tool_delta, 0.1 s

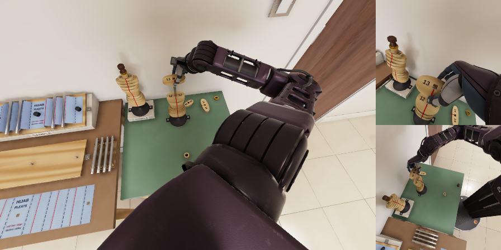R -53 428 452, -42 91 -7, -17 0 99, 27, tips 12 12 105, 12 66 106, 5 37 52, -8 35 47, -18 35 42. Base. Head -49 61. Camera 730, 0 87 49, 100 0 0

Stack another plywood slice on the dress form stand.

R499500502500500500485t502516497i502483497m500500500r500499501l500500500 B500500500 E501500
